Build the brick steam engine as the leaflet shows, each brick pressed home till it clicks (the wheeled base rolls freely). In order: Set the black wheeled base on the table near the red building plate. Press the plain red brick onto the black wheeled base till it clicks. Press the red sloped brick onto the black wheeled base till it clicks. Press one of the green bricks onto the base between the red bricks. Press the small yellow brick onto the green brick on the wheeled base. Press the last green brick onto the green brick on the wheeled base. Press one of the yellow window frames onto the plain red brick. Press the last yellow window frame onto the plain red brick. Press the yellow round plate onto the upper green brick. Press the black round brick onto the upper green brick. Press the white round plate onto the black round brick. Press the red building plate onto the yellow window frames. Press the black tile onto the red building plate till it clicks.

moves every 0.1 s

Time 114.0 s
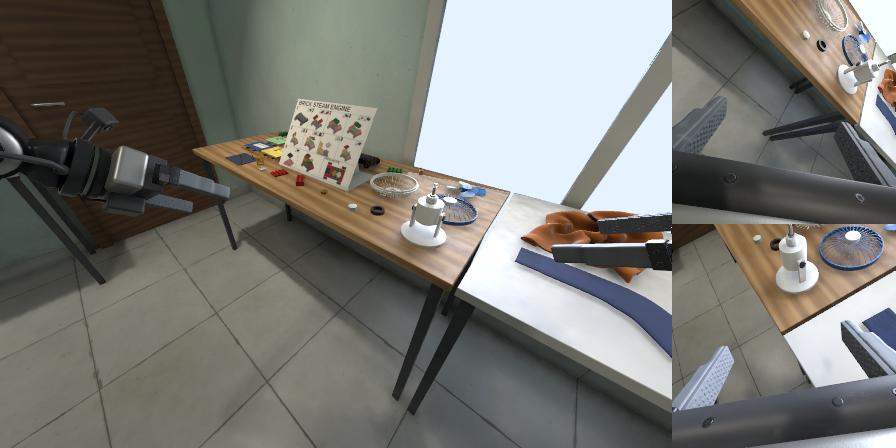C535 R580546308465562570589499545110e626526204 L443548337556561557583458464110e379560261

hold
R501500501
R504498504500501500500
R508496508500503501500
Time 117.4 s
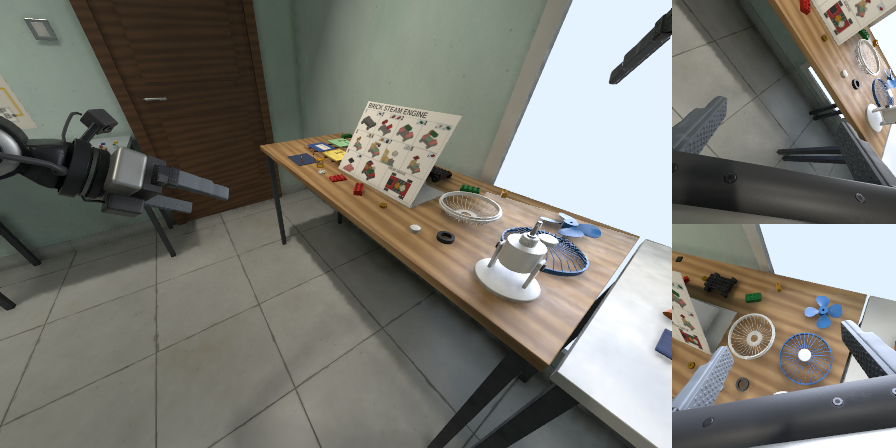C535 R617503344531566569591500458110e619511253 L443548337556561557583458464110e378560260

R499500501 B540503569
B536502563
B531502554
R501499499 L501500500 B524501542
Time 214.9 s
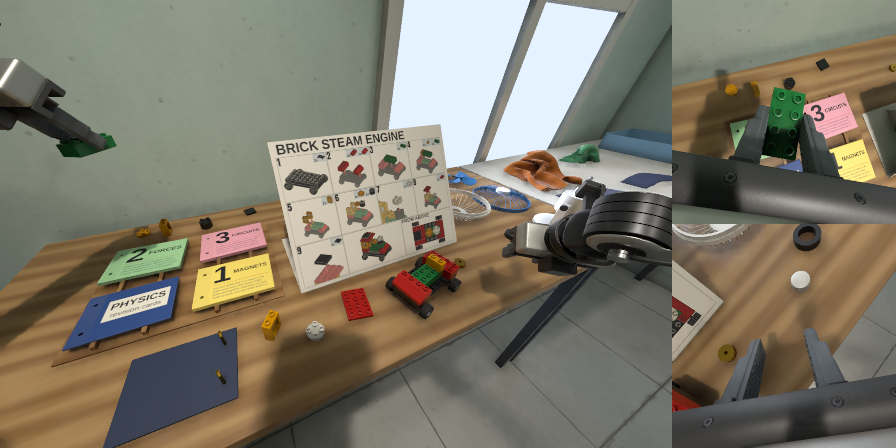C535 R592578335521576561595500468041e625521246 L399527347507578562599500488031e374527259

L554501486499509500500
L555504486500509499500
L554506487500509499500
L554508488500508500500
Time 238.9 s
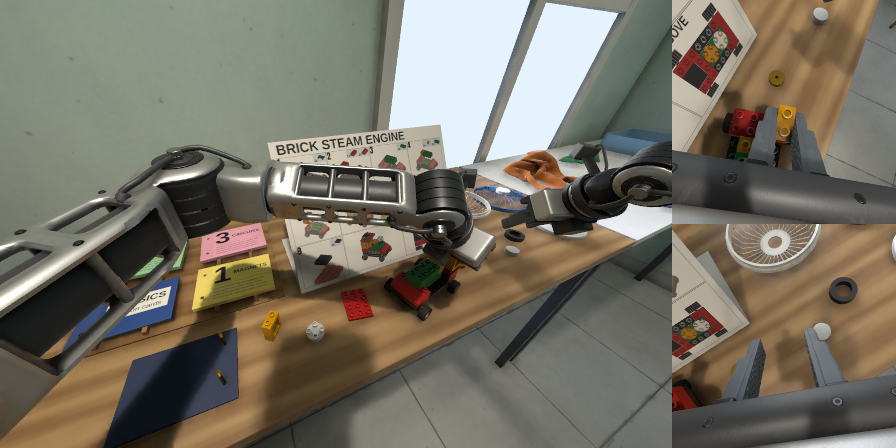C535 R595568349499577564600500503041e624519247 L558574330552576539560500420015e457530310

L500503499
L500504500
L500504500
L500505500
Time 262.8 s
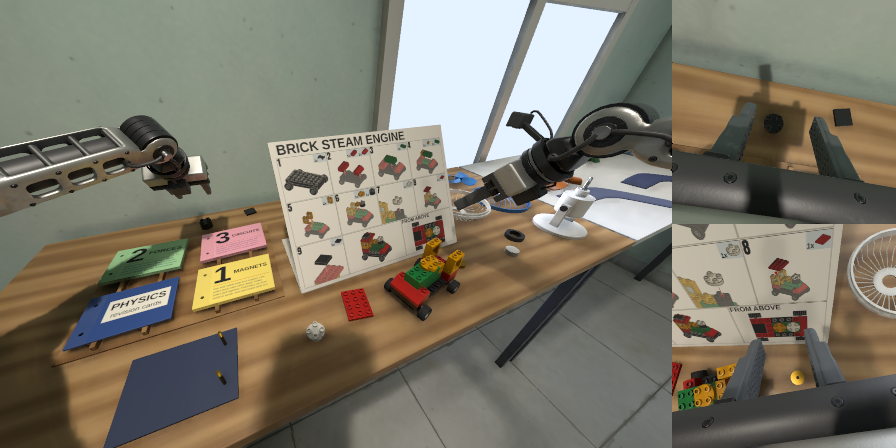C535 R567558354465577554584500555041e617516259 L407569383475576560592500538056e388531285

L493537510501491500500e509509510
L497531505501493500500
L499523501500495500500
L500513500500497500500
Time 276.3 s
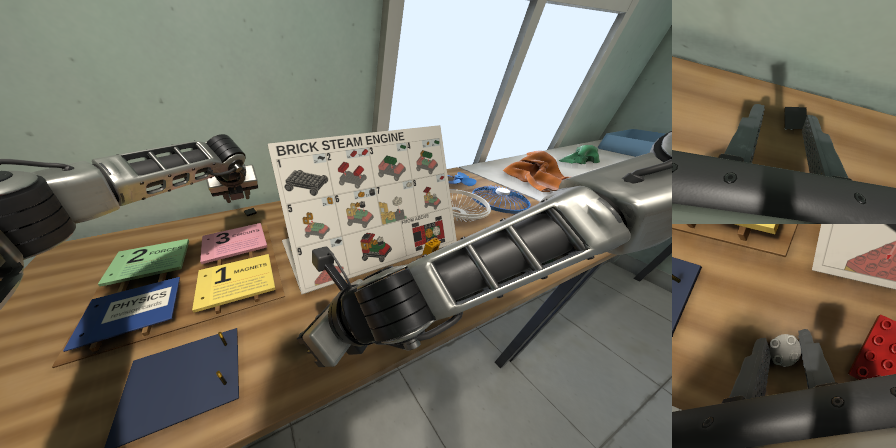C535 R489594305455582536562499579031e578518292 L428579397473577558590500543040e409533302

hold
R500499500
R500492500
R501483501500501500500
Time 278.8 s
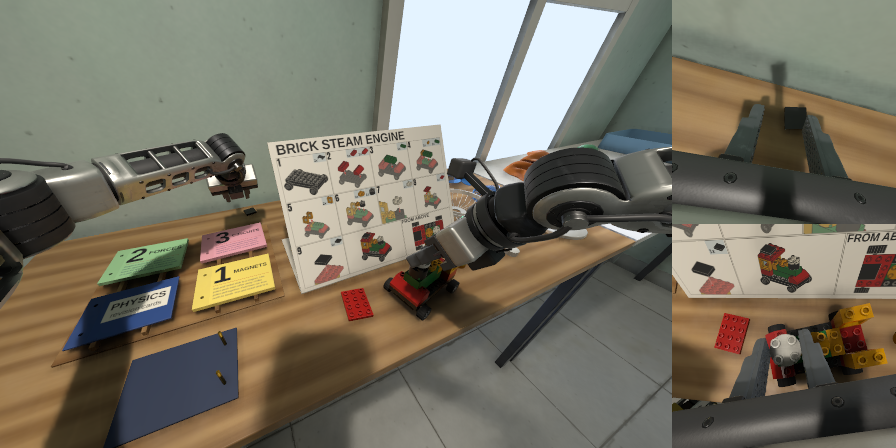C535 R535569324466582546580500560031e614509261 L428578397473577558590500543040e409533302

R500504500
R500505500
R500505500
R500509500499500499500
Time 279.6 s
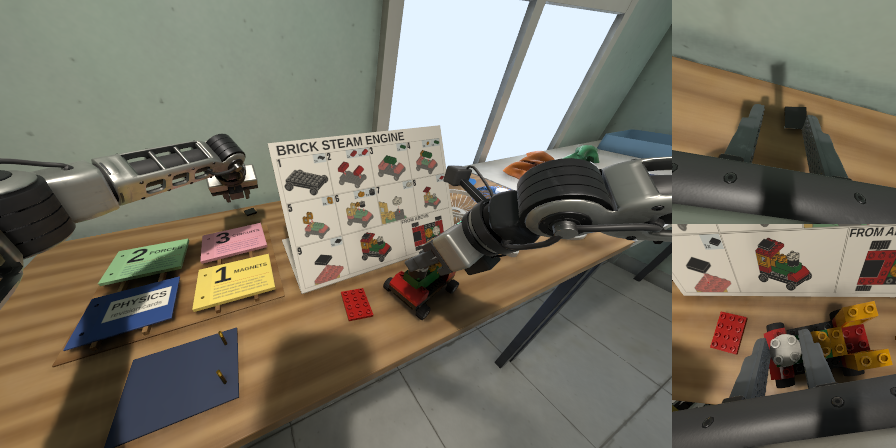C534 R535571324466582546580499560031e614510262 L428578397473577558590500543040e409533302

R500501499499500500500
R500500500500500500500
hold
hold
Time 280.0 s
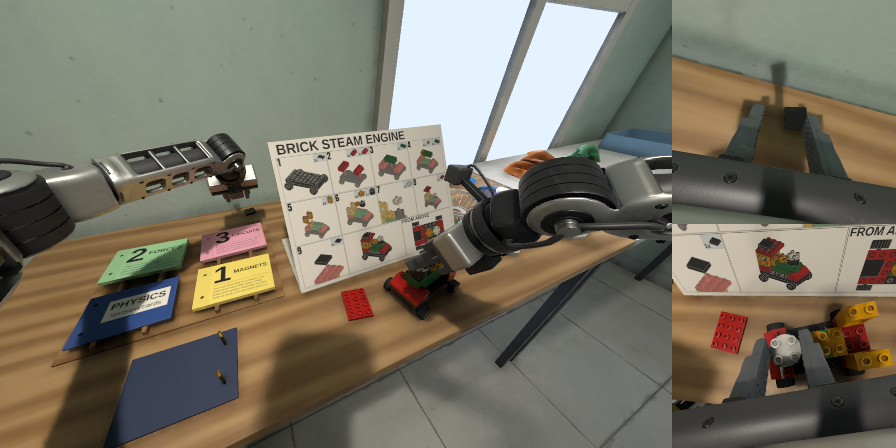C535 R535571324466582546580499560031e614510262 L428578397473577558590500543040e409533302

R500500500
R500500500500500500510 L500499502500499500515
L502495508500497500500
R501499500 L505493514501494501500
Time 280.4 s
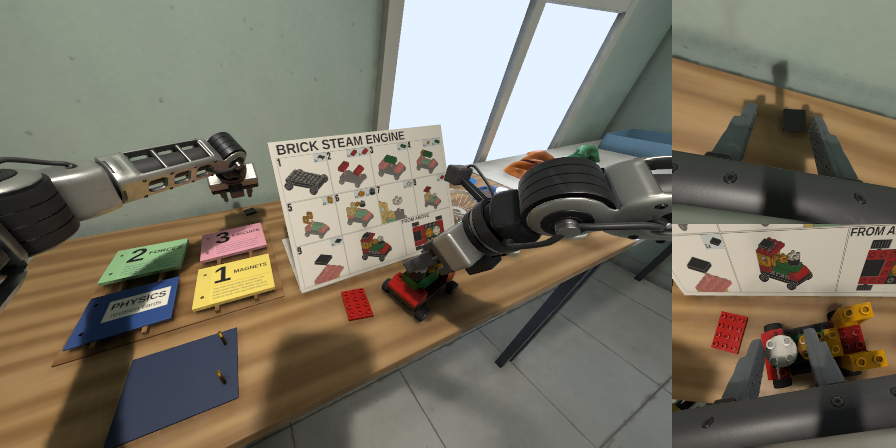C535 R535571324466582546580499560041e614510262 L428577399471577557589500545055e411533303

R501491500 L507504517501492501500
R498482500500501500500 L505516517501490501500
R487479499501505500500e490483504 L503522511501491500500
R474482497501510501531e479477514 L501520504501494500500
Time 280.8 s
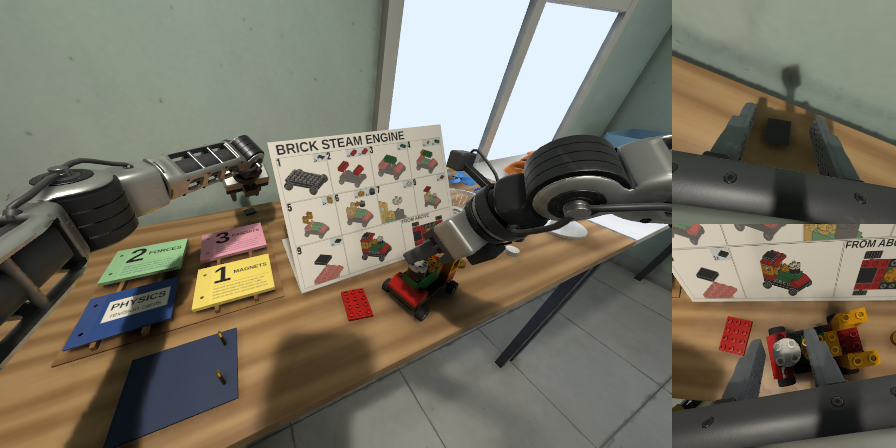C535 R533565323467582547582499558041e612507262 L430582405463576554583500556055e424536308

R462494494501513501500e467477526 L499512500500497500500
R455508493501514501500e456481535 L500505500
R457522494502515501500
R464533494502515501500
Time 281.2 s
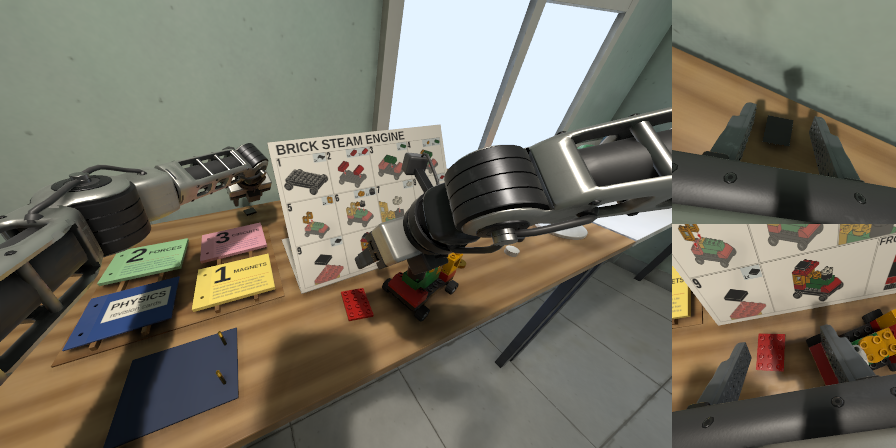C535 R516567321477581555592499540072e595499276 L430585405462576553581500558055e426537309

R476537496502513502500
R487536498501511502500
R495530499501509501500e479515517
R498523500501507500500
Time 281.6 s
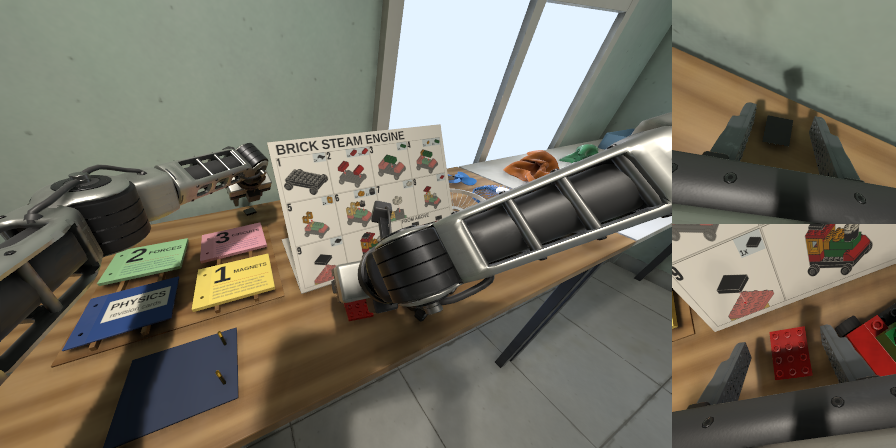C535 R509582320485579560597500524072e581506287 L430585405462576553581500558055e426537308

R500513500
hold
hold
hold
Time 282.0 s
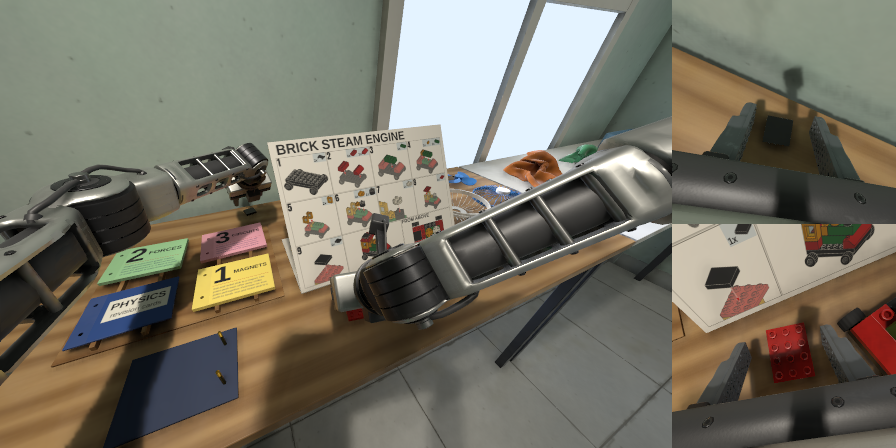C535 R509586320487579560598500521072e579508289 L430585405462576553581500558055e426537308

R500509500
R501517500
R501518500
R500514500
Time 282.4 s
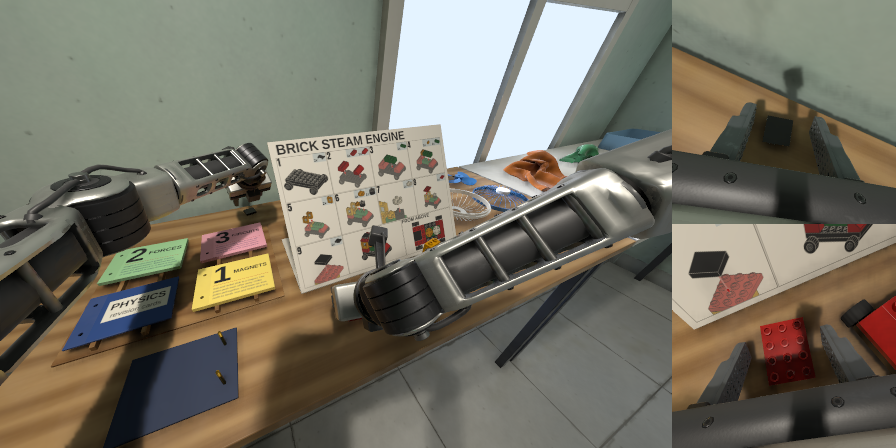C535 R509592320487579560598500521072e578512291 L430585405462576553581500558055e426537308

R500508500
hold
R500500500
R500500500500501501464
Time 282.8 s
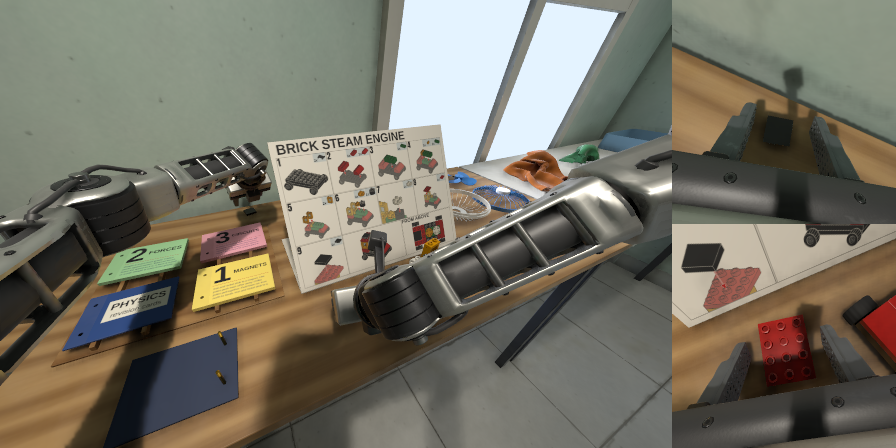C535 R509593320487579560598500521068e578514291 L430585405462576553581500558055e426537308

hold
R500500500500500500500
hold
R500498500
R500490500500499500500e501489496
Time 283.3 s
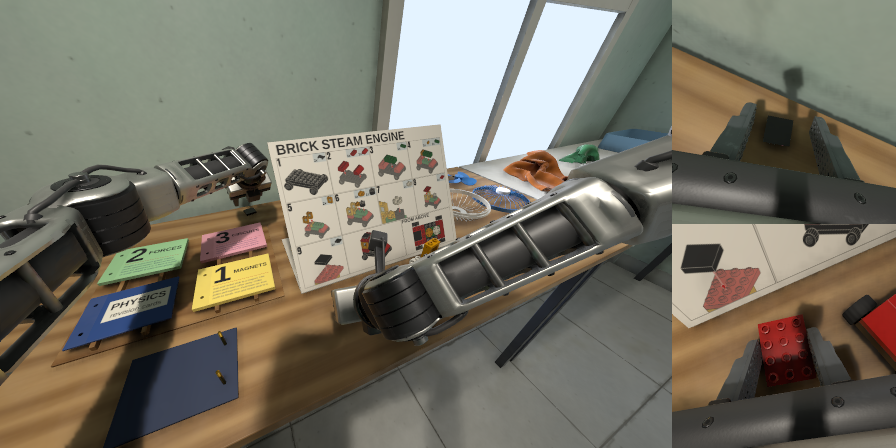C535 R509593320487579560598500521047e578514291 L430585405462576553581500558055e426537308

R500481500500498500500
R501471500500496500500
R503464501500494500500
R509457504500492500500e525473476
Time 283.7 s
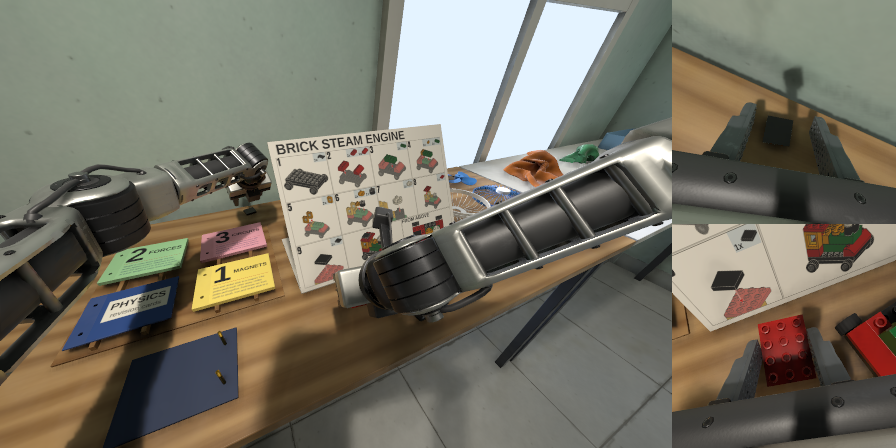C535 R509581320484579560597500526047e583505286 L430585405462576553581500558055e426537308

R517455506500490500500e534474468
R527459510500490500500
R535467513500490500500
R542478516500490500500
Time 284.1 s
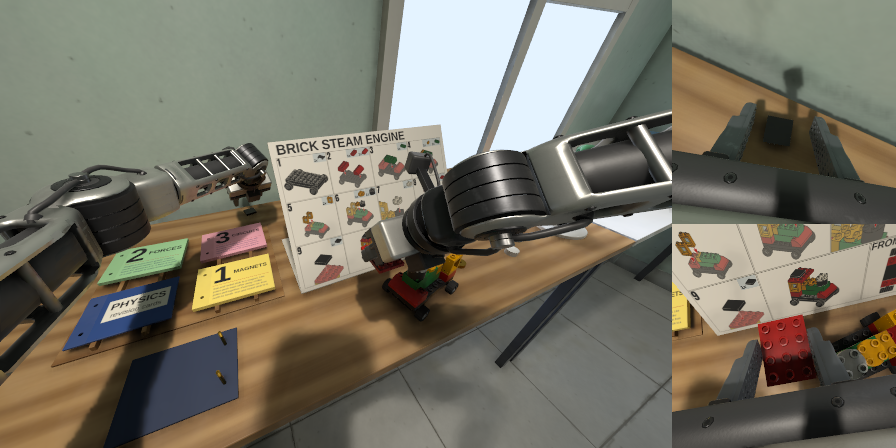C535 R520564324475579557592500540047e599499271 L430585405462576553581500558055e426537308

R547489517500489500500
R548499518500489499500e534520471
R546505517500490499500e526520476
R539510514500492499500
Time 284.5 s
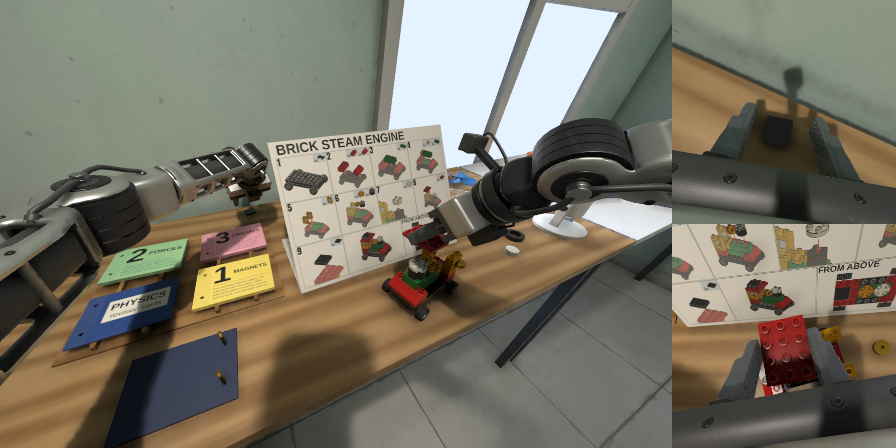C535 R540562331467579552584500554047e614507259 L430585405462576553581500558055e426537308

R530513511500493499500
R519514507500495499500
R509514503501497500500
R503509501
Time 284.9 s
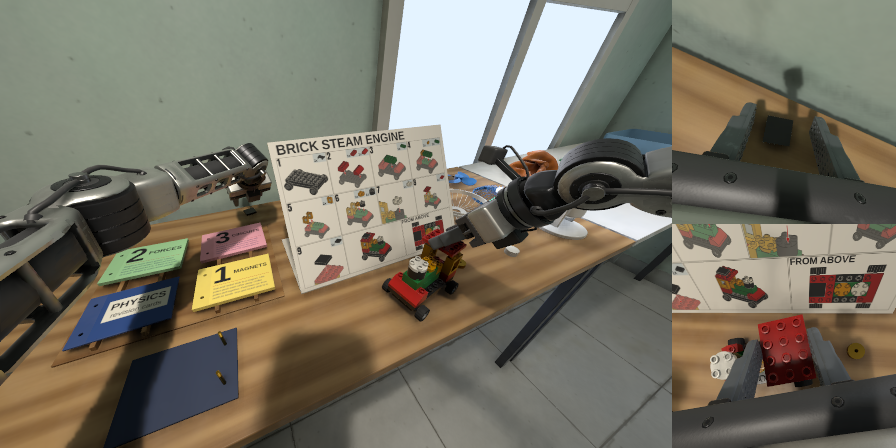C535 R549568335463579549580500560047e619513255 L430585405462576553581500558055e426537308

hold
hold
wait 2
R498500498499499500500 L501509499
R497501497 L501518499
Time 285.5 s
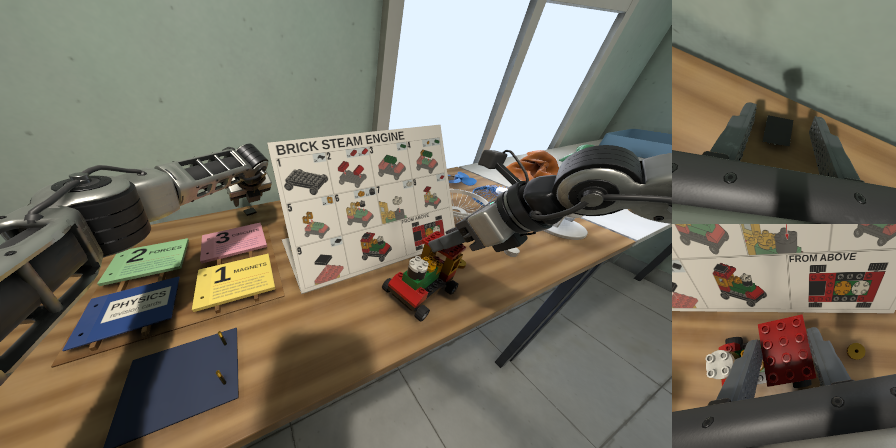C535 R549568334463579549580500560047e619514255 L430587405462576553581500558055e426538309

R498502498499500500500 L501520499
R500502500 L500515499
R500503500 L500507500
R500503500 L500503500500500500464
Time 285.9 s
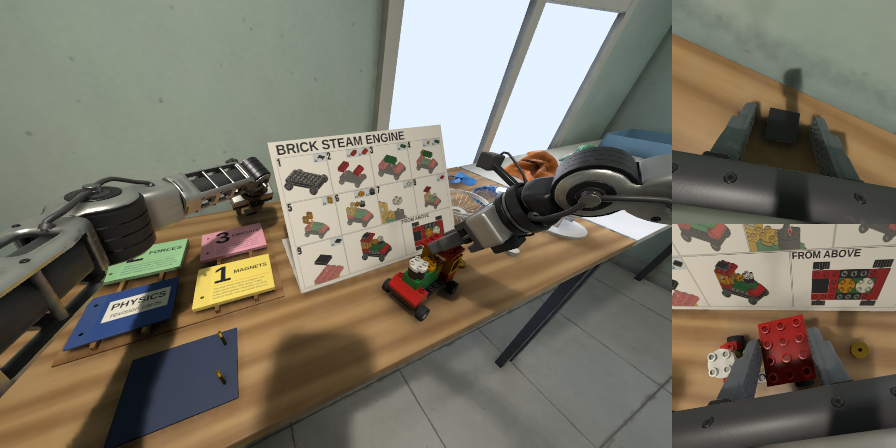C535 R549569334463579548580501560047e619514256 L430593405462576553581500558055e427541308

R500503500
R500504500 L500500500
R500509500499500499500
R500514500497500499500
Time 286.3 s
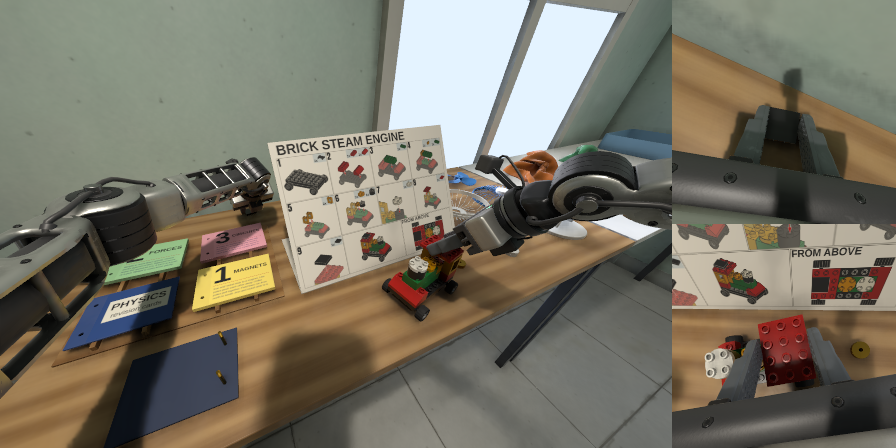C535 R549570334463579549580500560047e619514256 L430593405462576553581500558031e427541309

R500514500497500499500
hold
R500506499499500500500
R500501499500500500500
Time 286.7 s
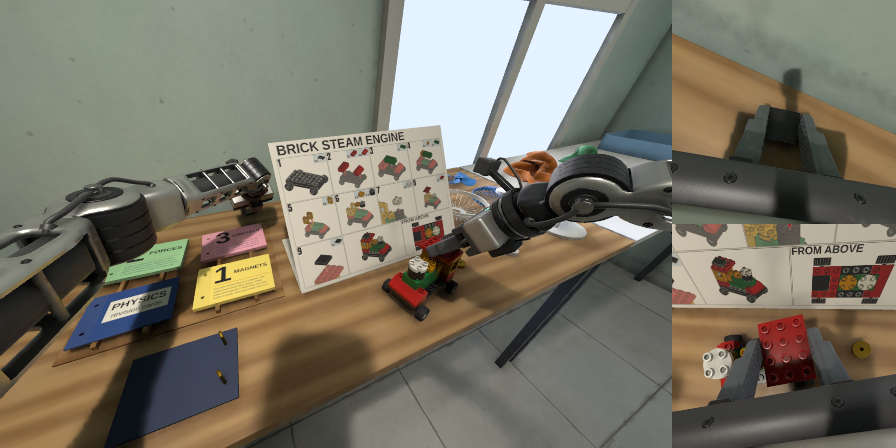C535 R549571334463579549580500560047e619514256 L430593405462576553581500558031e427541309

R500500500500500500500
hold
hold
R500500500500500500510 L500489500500501500500
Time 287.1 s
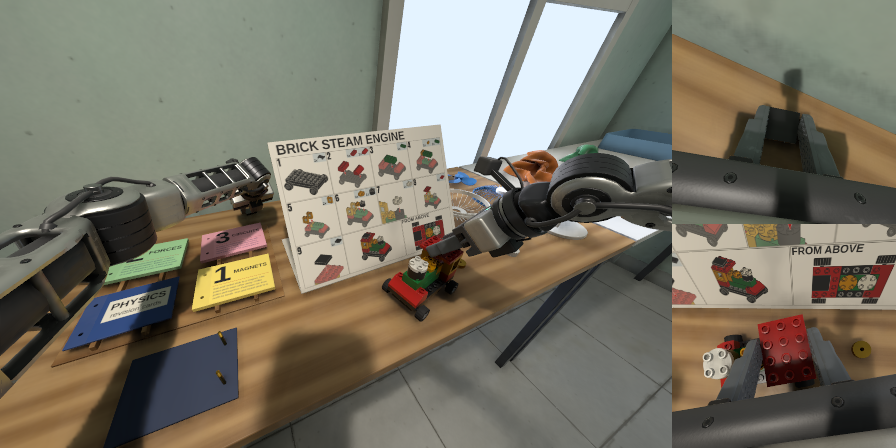C535 R549571334463579549580500560047e619514256 L430593405462576553581500558031e427541308

R500499500 L500478500500502500500
R500492500 L501468500500505500500
R502485501e500493496 L502462501500508500500
R510482503500504500500e501492493 L505454501500510500500
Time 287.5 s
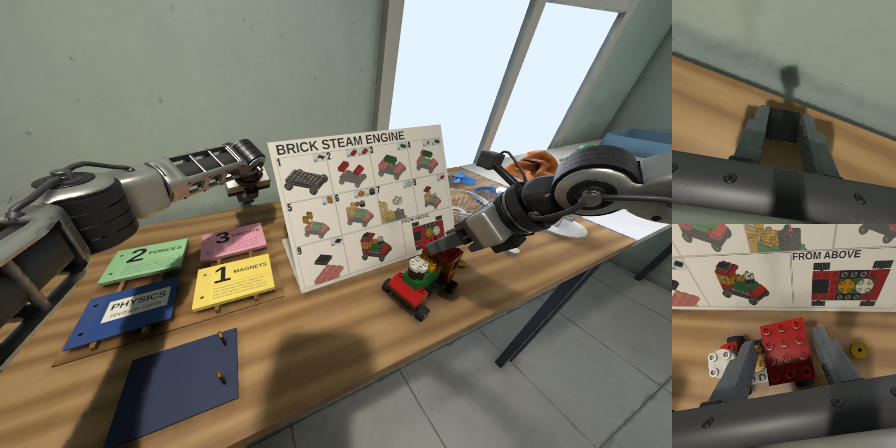C535 R549568334463579549580501560057e619513255 L431580405466576556585500552031e422535307

R519483507500509500500 L507450500500510500500
R530490511501513501500 L509447499500511500500
R539497514501515500500 L511447498500512500500
R544503515501517500500 L514448498500511500500
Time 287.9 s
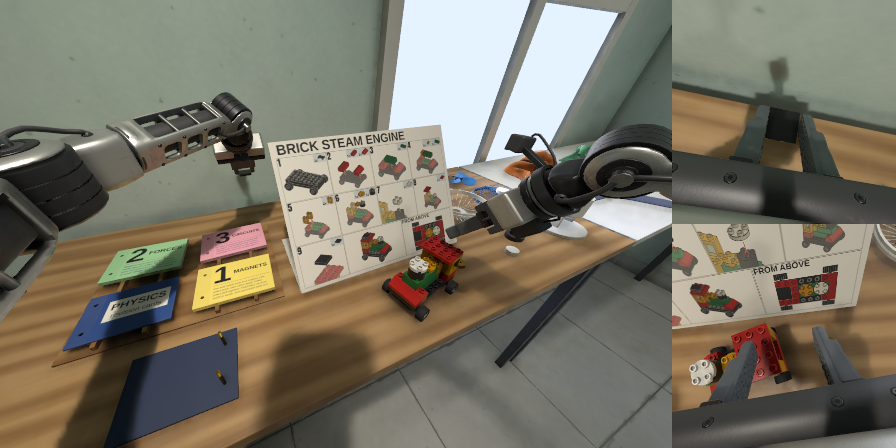C535 R561563338471578555589500545057e621513251 L434558405476575561593500537031e419525306

R544505514501517500500 L518450497500511500500
R545507514501517500500e504504492 L522451495500511500500
R544506514501516500500e503505495 L526453494500511500500
R540506513501515500500e504511497 L531456492500512500500
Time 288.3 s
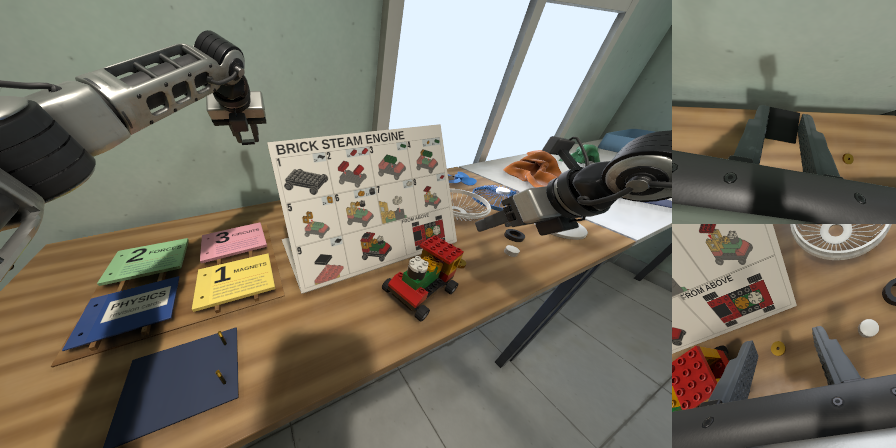C535 R581565344486578562598500522057e623516248 L444536403486576564598500521031e422516305

R537507512501514500500e503510499 L535460489500512500500
R531506510501512500500e501504500 L539466486500511500500
R523504507501509499500 L543472484500511500500
R513502504501505499500 L547478482500511500500
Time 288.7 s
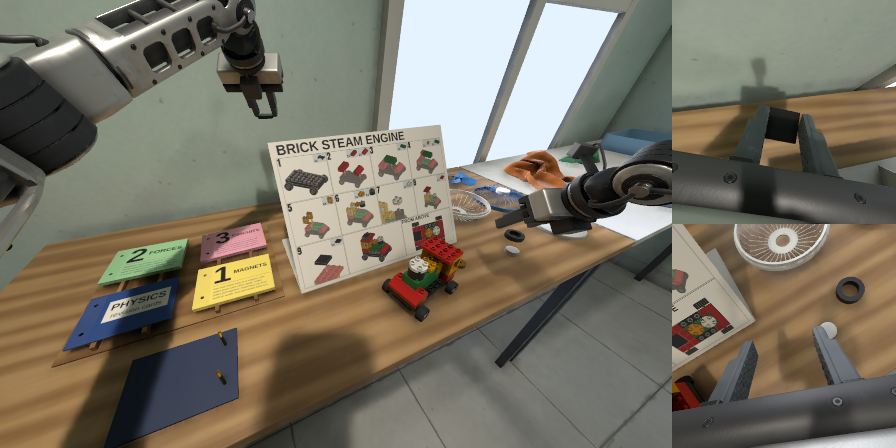C535 R594568349497577564600500504057e623519247 L461521397497575566600500504031e428509304

R504500501500502500500 L549483480500512500500
L549489478500512500500
L549495477500511500500
L549500475500511499500
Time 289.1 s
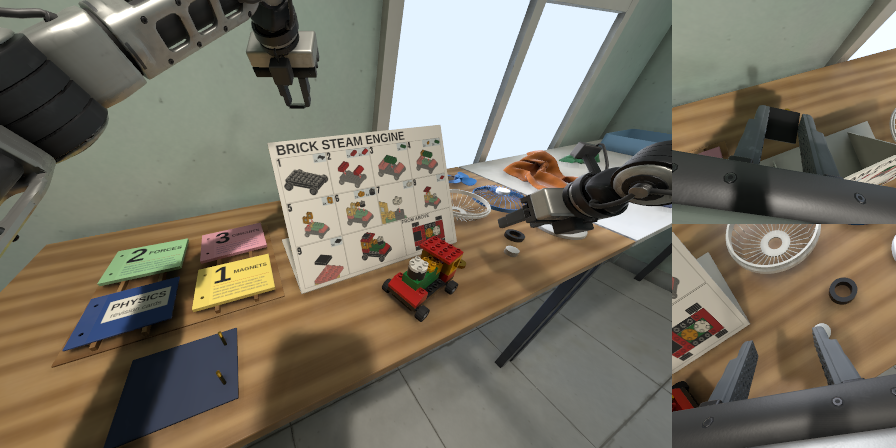C535 R595568349498577564600500502057e624519247 L482516387509575565599501486031e433506304

L548504474499512499500
L547508473499512500500
L548510472500511500500
L546513471500511500500
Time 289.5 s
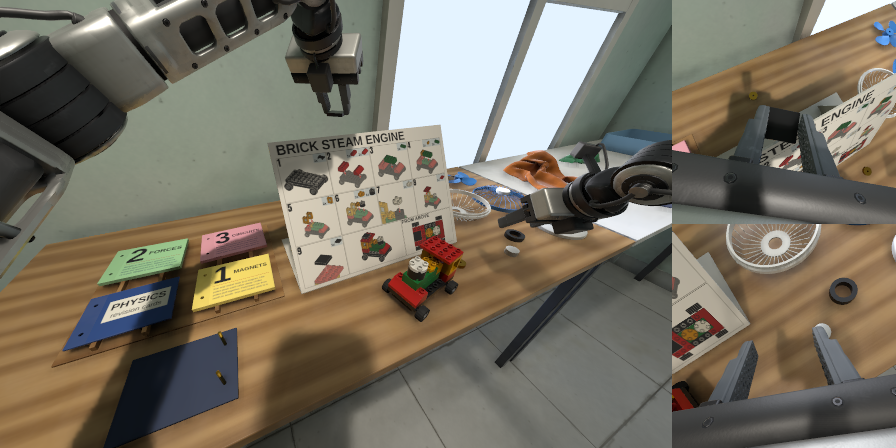C535 R595568349498577564600500502057e623519247 L503518375520575563595500470031e437506305

L544516471500512500500
L543518471500512500500
L543520470499512500500
L541522470499511500500
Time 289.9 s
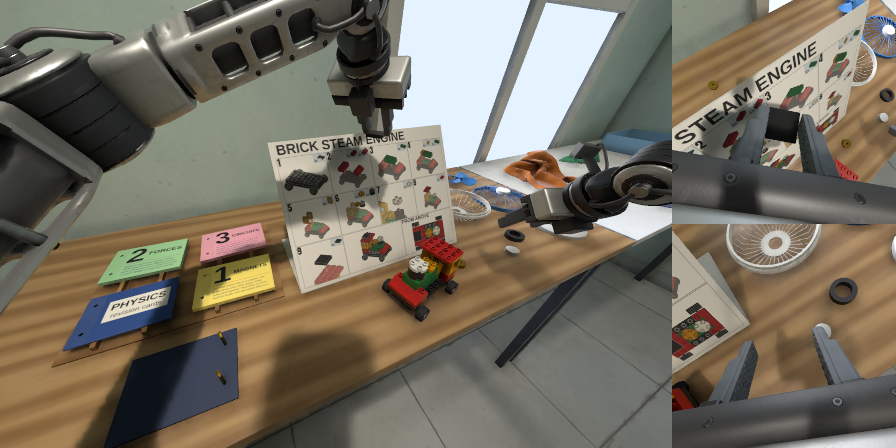C535 R595568349498577564600500503057e623519247 L522526363530576558588500453031e442509306

L539524470500511499500e512505502
L537527469500512500500e511508502
L535528469500512500500
L534532471500512500500
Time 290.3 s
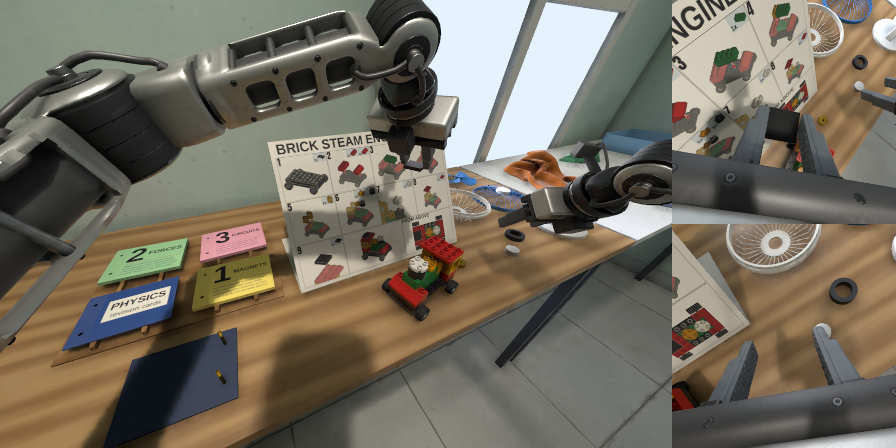C535 R595568349498577564600500503057e623519247 L538537349540576552579500439031e447513308

L531535472500511500500
L527538474500511500500
L522539477500511500500
L516538484499510499500
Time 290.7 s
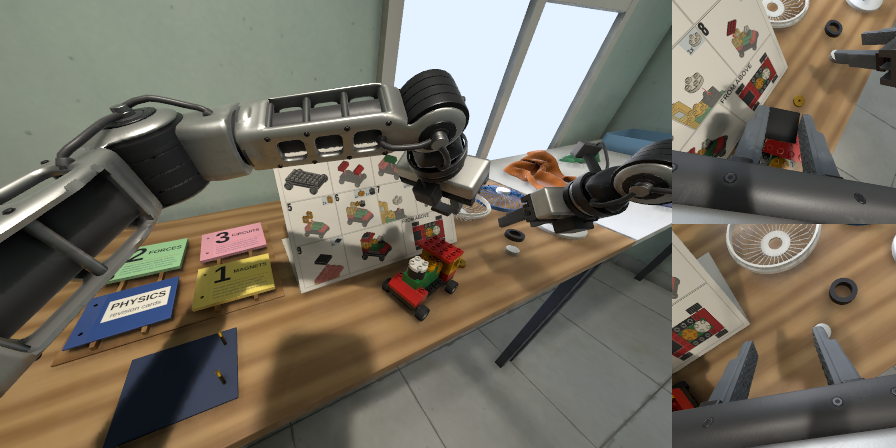C535 R595568349498577564600500503057e623519247 L550553338548576545568501426031e452521309

L510534490500508499500
L505527495500505500500
L502519497500503500500
L500510499500502500500
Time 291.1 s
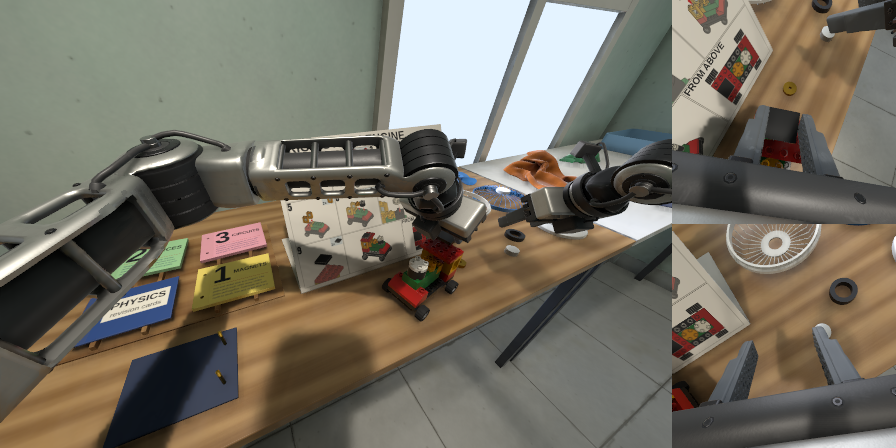C535 R595568349498577564600500503057e623519247 L553565335552576540561500421031e452528310

hold
hold
L500500500
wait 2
L499501499
L499503499
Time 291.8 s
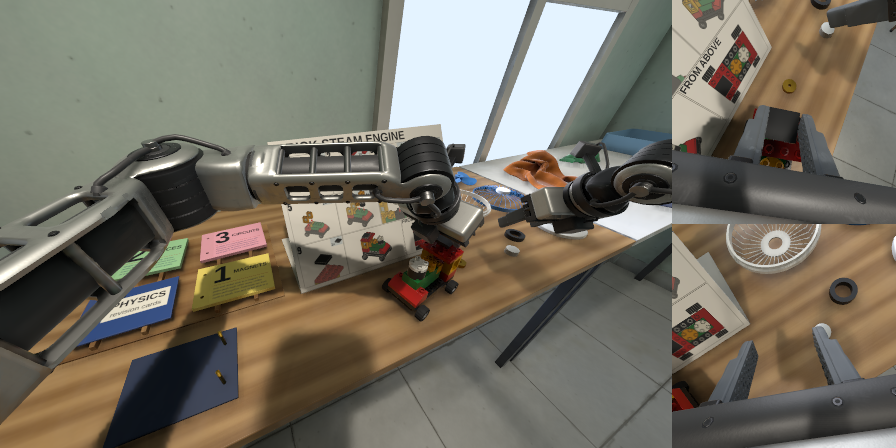C535 R595568349498577564600500503057e623519247 L553567334552576540560500420031e452528310

L499506500
L500506500
L500505500
L500509500499500502500
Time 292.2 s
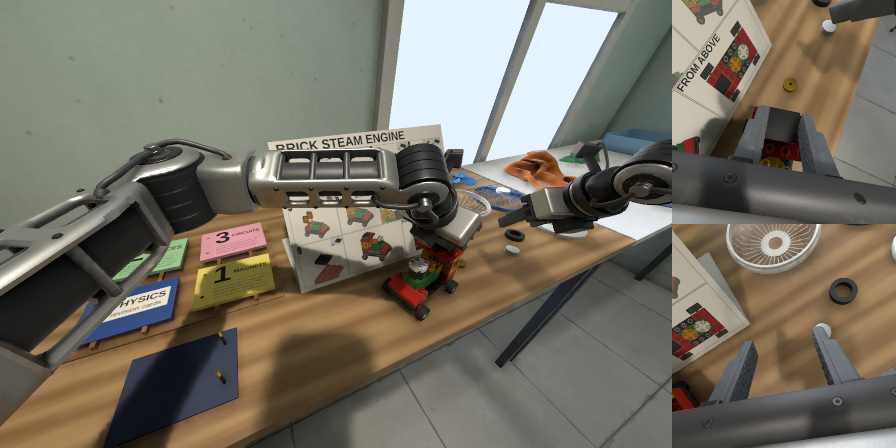C535 R595568349498577564600500503057e624519247 L553568335552575540560500420031e452529310

L500515500498500503500
R500501501 L500515500
L499511499
L499506499499500501500
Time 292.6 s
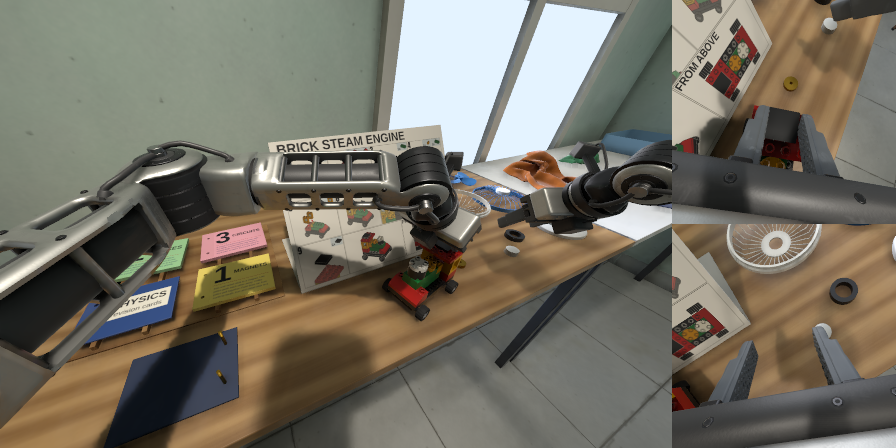C535 R595568349498577564600500502057e624519248 L553569335552576540560500420031e452530310

L499502499499500500500
L500500500
hold
hold
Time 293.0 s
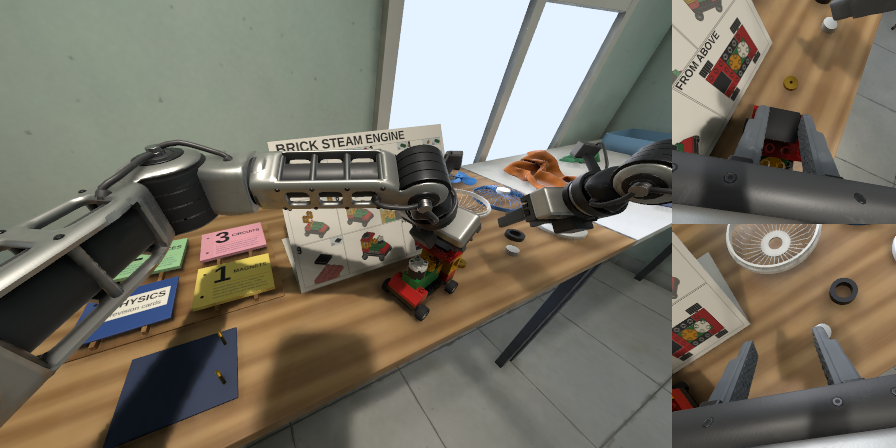C535 R595568349498577564600500503057e623519248 L553569334552576539560500420031e452530310

hold
hold
R500496500 L500500500500500500510
R500491500500500500523 L500499500
R500488500 L500491500
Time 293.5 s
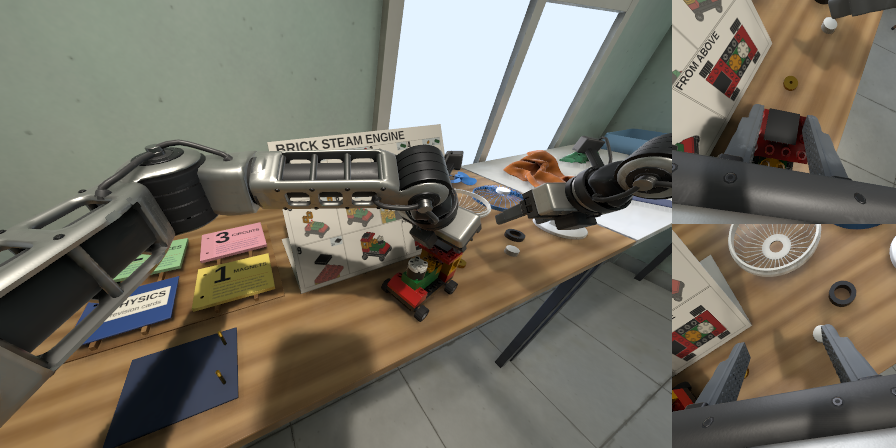C535 R595565349498577564600500503080e623518247 L553569334552576539560500420041e452530310

R500490500 L500482500
R500494500 L500472500
L500465500500500500539
L500458500
